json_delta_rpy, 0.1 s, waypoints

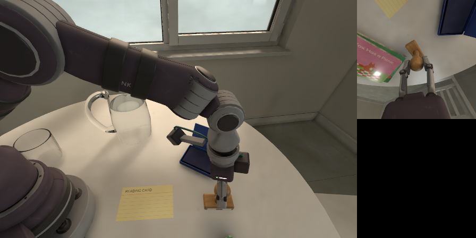R 232 -274 92, 6 -16 -98, 93 36 0, 29. Camera 68 -290 395, 61 45 -65, 60 -80 0

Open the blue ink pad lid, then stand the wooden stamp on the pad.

{"arm": {"position": {"x": 67.3, "y": 68.8, "z": 20.0}, "rotation": {"roll": 0.2, "pitch": -0.3, "yaw": -17.4}, "grip": 0.21}}
